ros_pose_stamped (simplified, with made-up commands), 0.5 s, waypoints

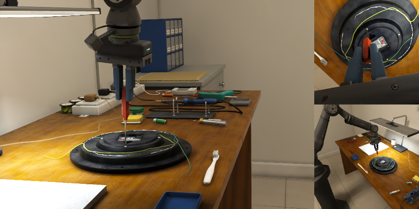R 520 363 167, 15 -2 -99, 77 63 11, 14. Camera -368 753 326, 87 -46 -19, -48 -88 -5
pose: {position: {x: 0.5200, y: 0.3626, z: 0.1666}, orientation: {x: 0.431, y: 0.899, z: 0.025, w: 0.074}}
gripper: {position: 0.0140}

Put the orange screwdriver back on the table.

pose: {position: {x: 0.5187, y: 0.3615, z: 0.1697}, orientation: {x: 0.347, y: 0.935, z: 0.019, w: 0.076}}
gripper: {position: 0.0066}
